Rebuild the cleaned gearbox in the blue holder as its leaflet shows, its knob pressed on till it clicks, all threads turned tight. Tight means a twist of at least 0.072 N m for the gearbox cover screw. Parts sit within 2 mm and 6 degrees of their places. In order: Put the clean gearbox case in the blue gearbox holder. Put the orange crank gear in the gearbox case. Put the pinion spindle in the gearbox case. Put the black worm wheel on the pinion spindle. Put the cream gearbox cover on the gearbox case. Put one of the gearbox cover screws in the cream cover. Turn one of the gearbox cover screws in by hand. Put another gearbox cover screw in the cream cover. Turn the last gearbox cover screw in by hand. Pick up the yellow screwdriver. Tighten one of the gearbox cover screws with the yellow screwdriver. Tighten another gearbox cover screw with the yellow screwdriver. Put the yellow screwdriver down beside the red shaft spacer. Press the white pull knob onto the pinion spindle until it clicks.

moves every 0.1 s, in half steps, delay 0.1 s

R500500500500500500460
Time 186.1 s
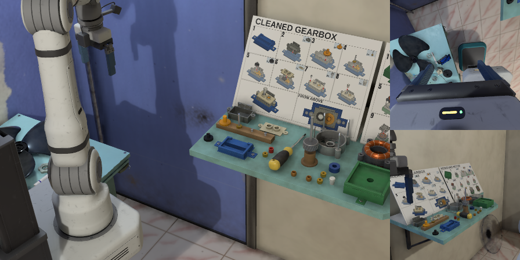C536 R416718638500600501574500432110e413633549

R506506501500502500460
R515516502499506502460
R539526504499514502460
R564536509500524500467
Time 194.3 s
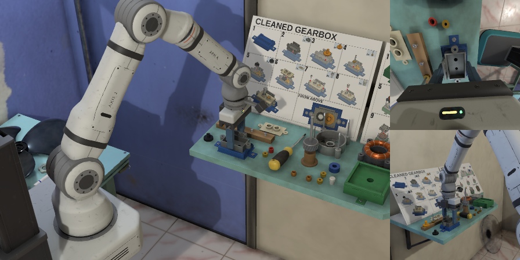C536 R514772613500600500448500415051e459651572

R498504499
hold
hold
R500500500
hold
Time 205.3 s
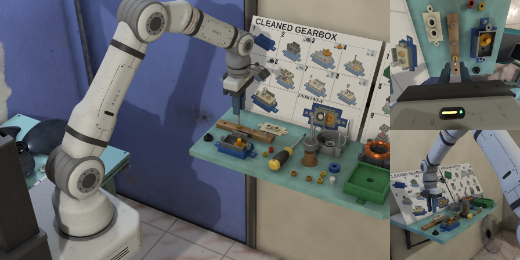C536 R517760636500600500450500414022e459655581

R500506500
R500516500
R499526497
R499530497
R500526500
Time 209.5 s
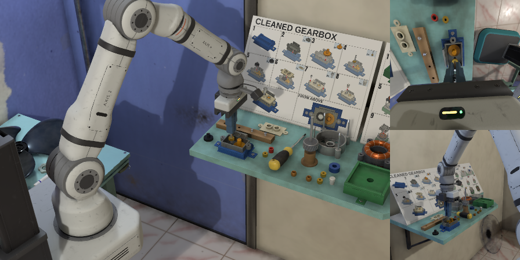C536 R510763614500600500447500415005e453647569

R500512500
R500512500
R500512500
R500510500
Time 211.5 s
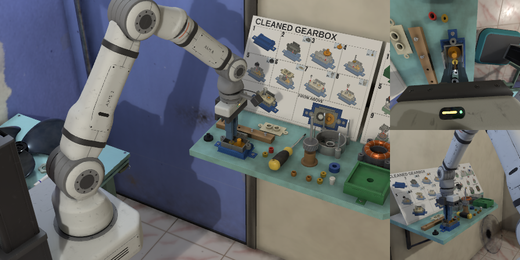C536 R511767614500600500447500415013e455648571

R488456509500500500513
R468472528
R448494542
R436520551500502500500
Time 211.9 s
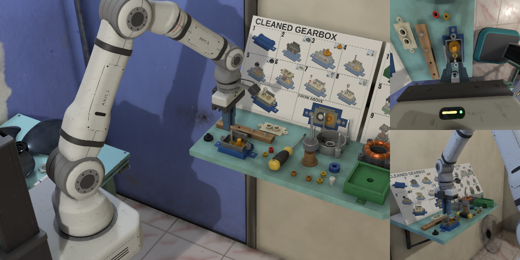C536 R507759616500600500447500415021e450645569

R437536549
R451546537
R467546525500500500500
R484540512
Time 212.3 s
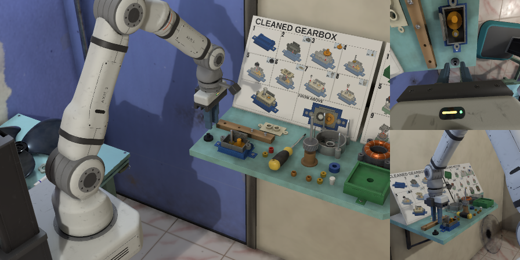C536 R495765626500600500447500415026e447646575

R493526505
R500514500
R500504500
hold
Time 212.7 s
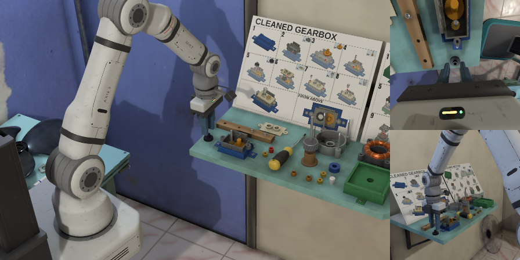C536 R493772628500600500447500415026e449648578

hold
hold
R500508500
R498518499
R498522499
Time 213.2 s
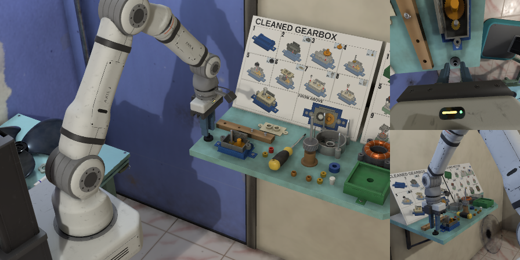C536 R493773628500600500447500415026e449649578

R498520499
hold
R500504500
hold
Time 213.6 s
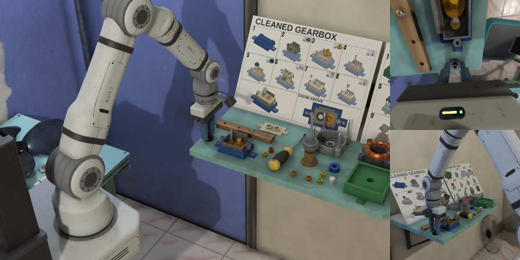C536 R493776628500600500447500415026e451650580

R501500498500500500474
hold
hold
hold
hold
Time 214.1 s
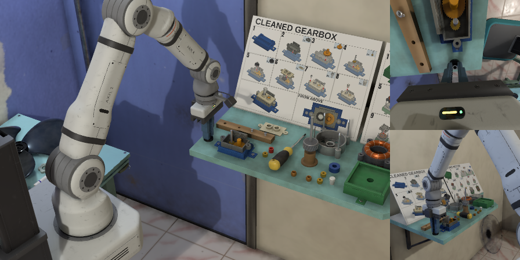C536 R493776627500600500447500415012e451650580

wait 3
R500488500
R501474498
R508454493
R520440486
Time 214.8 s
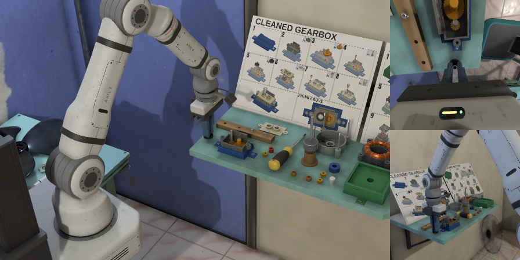C536 R493773627500600500447500415012e450649579

R536432474
R547432462
R554444457
R554458457
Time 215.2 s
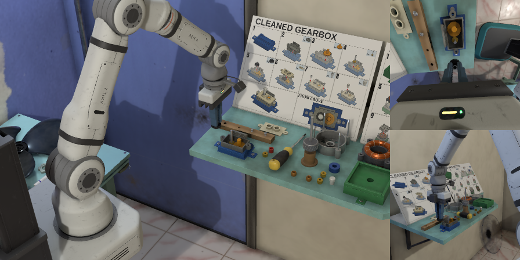C536 R501759621500600500447500415012e447645571

R547480462
R537496471
R521510484
R508516493
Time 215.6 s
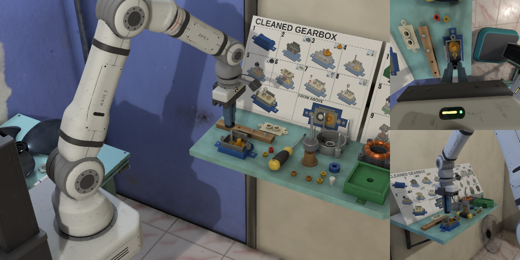C536 R510756614500600500447500415012e450644567

R503512499
hold
hold
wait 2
R498500499
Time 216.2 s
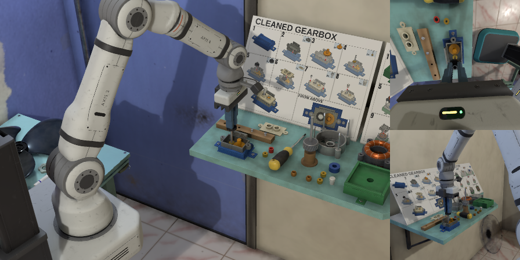C536 R511758614500600500447500415012e451645568

R497502501
R497506501
R500508500
R500510500
R500510500
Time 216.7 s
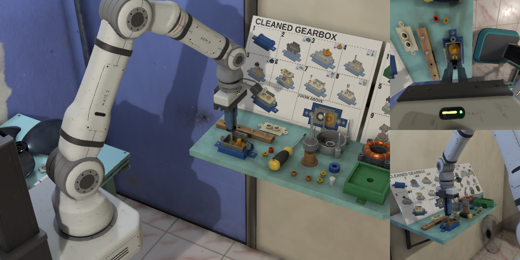C536 R510759614500600500447500415012e451646568

R500512500
R500512500
R500510500
R500510500
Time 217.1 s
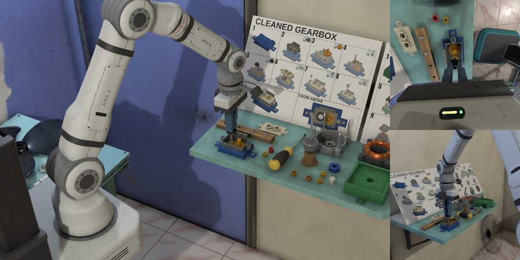C536 R510761614500600500447500415012e453646569

R500510500
R500510500
R500510500
R498510499
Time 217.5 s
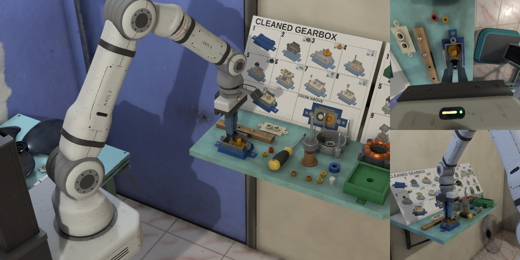C536 R510763614500600500447500415012e453647570

R500510500
R500510500
R500512500
R499512497
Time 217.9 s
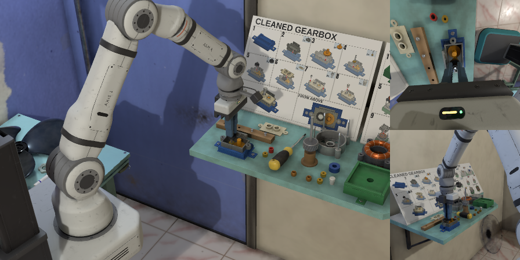C536 R510765614500600500447500415012e454648570

R501510498
R500510500
R500510500
R500510500
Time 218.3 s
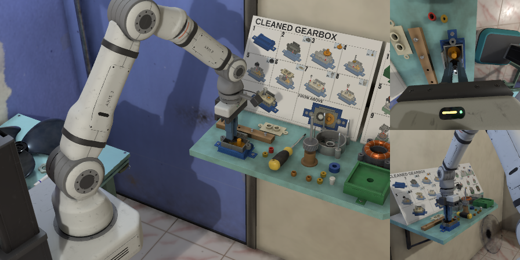C536 R511768614500600500447500415012e455649571

R500508500
R498508499
R498506499
R500506500
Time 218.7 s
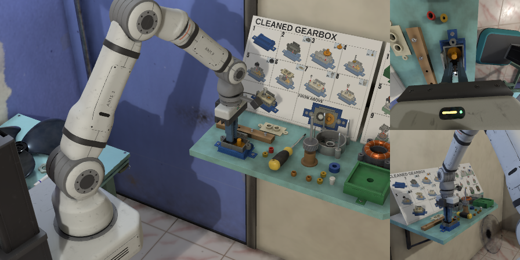C536 R510770614500600500447500415012e456649572

hold
R500500500
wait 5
R500500500500500500510
R500500500500500500506
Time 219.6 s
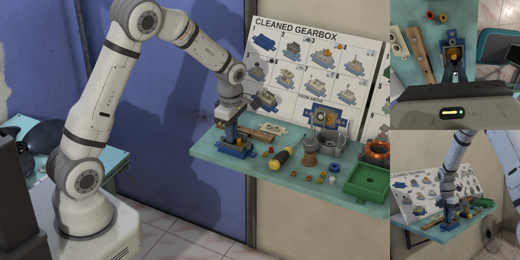C536 R510770614500600500447500415012e456649572

hold
hold
hold
hold
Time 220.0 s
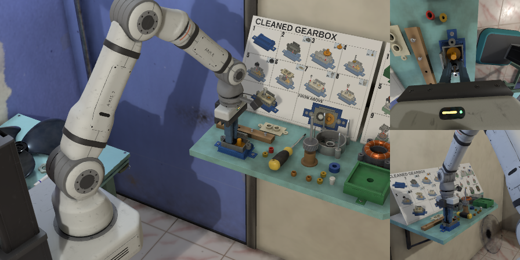C536 R510770614500600500447500415018e456649572

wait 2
R500488500
R500472500
R500452500
R503442502500500500515
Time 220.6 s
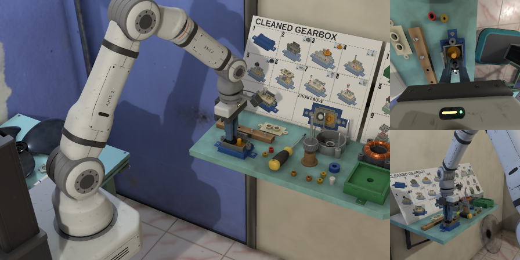C536 R510767614500600500447500415018e455648571

R518450513
R538468526
R560494539
R575512550500498500500
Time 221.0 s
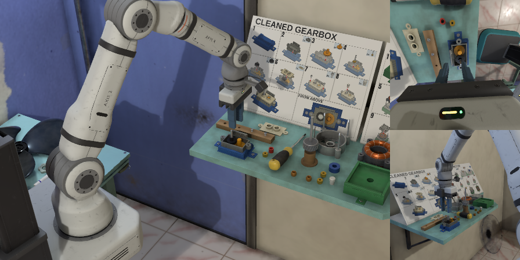C536 R516758618500600500447500415033e454647570

R580526553
R580532553
R575538550
R570542547
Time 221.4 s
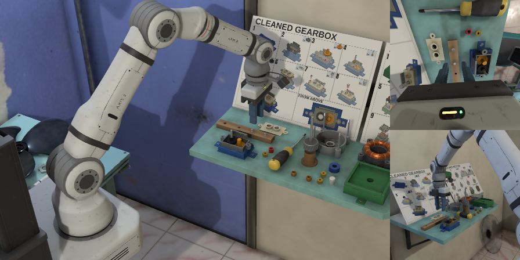C536 R532763629500600500447500415033e466658578

R556542539
R541538528
R523530516
R510522506
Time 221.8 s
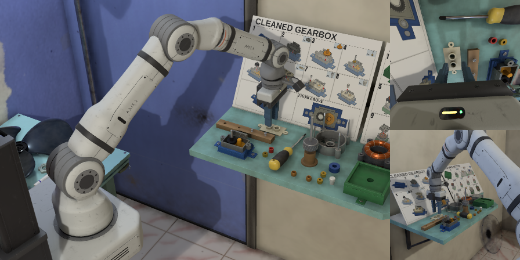C536 R543771636500600500447499415033e476671585

R503512502
hold
R500500500500498500500
hold
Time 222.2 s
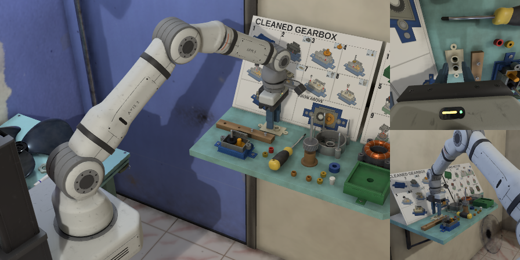C536 R543774636500600500447500415033e477674586

hold
hold
R498508499
R498516499
R499518497
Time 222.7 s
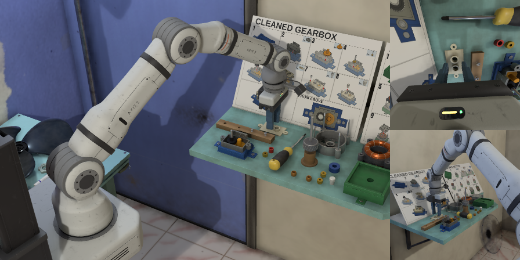C536 R543775636500600500448500414033e478674586

R501514498
R500508500
hold
hold
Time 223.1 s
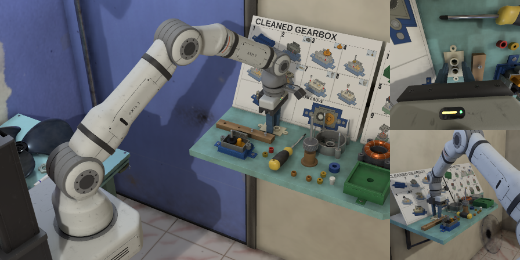C536 R543777636500600500448500414033e478675587

R500500500500500500468
hold
hold
hold
hold
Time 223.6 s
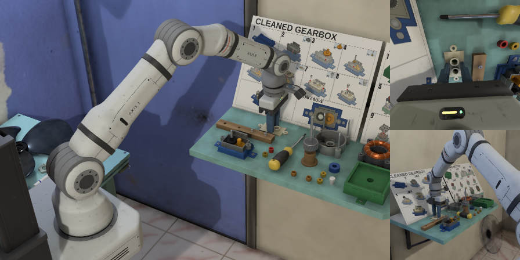C536 R543777636500600500448500414021e478675587

hold
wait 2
R498486499
R498470496
R492446493
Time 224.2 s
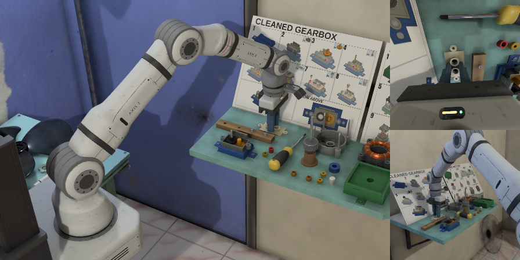C536 R543777636500600500448500414019e478675587

R483430486
R465424473
R448428461
R435442449
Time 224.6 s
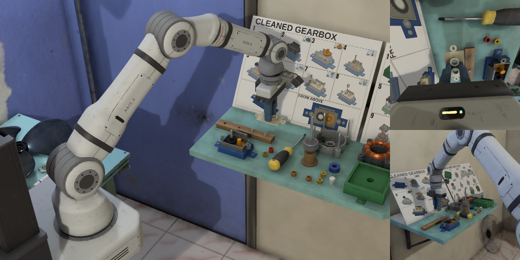C536 R538762632500600500448500414019e470662580

R427458442
R422476439499502502500
R422490439
R430506446
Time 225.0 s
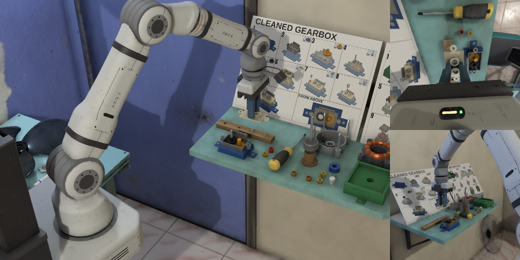C536 R525755622500600500448500415019e460652573

R443520456
R465534473
R485540489
R497536498
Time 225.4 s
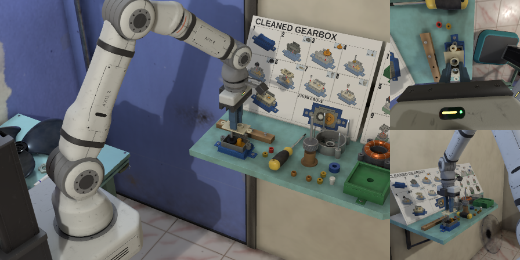C536 R513758613500600500447500415019e453646568

R500526500
R500512500
hold
R500500500
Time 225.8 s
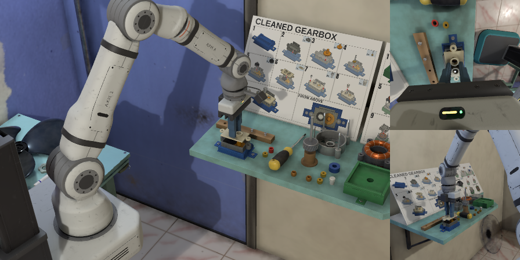C536 R513764612500600500447499415019e455648569

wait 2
R500500500
R500502500
R500506500
R500508500
R500508500
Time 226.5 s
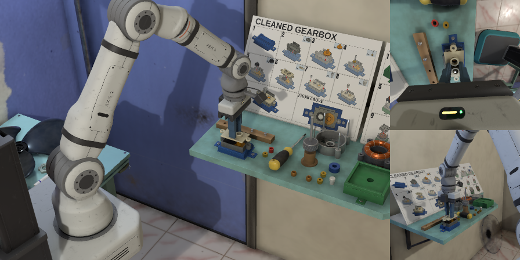C536 R513765612500600500447499415019e456648570

R500508500
R500508500
R500508500
R500508500
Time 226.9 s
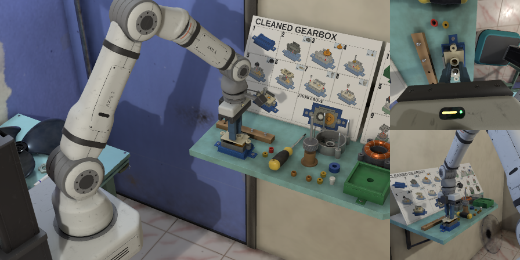C536 R513767613500600500447500415019e457649570

R500510500
R500508500
R500506500
R500506500
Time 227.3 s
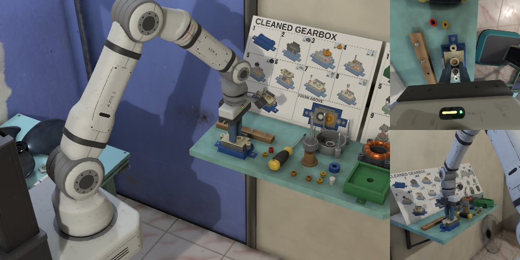C536 R513769613500600500448499415019e457649571

R500506500
R500500500
hold
hold
hold
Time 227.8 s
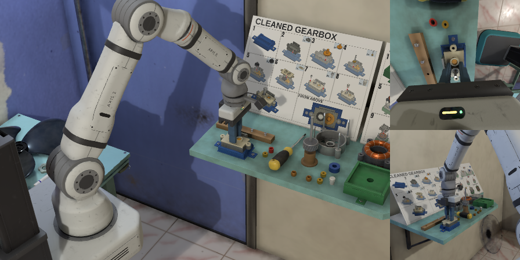C536 R513769613500600500448500415019e457650571

hold
hold
R500500500500500500510
R500500500500500500506
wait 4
R500486500
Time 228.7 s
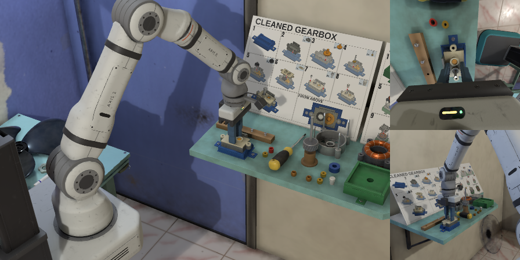C536 R513769613500600500447500415025e458650571

R500470500501498498500
R502452501501492498500
R504448505500480500497
R513460514500452500500
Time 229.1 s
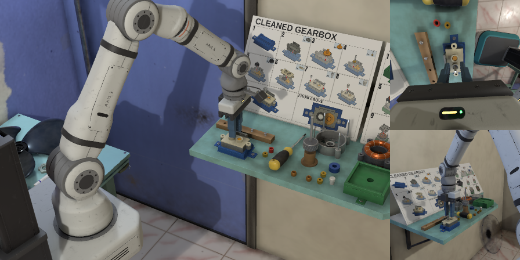C536 R513762613501600500451500413025e455648569

R517480523500426500500
R521494528499410502500
R523500529502404501500
R524506527502402501500
